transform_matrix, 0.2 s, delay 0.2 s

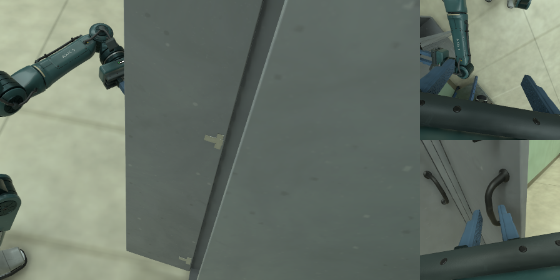R 479 -327 908, 0 -98 -20, -100 0 2, 27. L 350 -46 1183, 0 0 -100, 0 100 0, 110. Camera 31 -1009 1877, 43 41 -80, 80 -59 13
right matrix: 0.018 -1.000 -0.002 0.479 -0.203 -0.002 -0.979 -0.327 0.979 0.018 -0.203 0.908; gripper: 0.027
left matrix: -1.000 0.000 0.000 0.350 0.000 1.000 0.001 -0.046 0.000 0.001 -1.000 1.183; gripper: 0.110

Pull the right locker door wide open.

right matrix: 0.059 -0.980 0.190 0.471 -0.192 -0.198 -0.961 -0.249 0.980 0.020 -0.200 0.932; gripper: 0.055
left matrix: -1.000 0.000 0.000 0.349 0.000 1.000 0.000 -0.046 0.000 0.000 -1.000 1.183
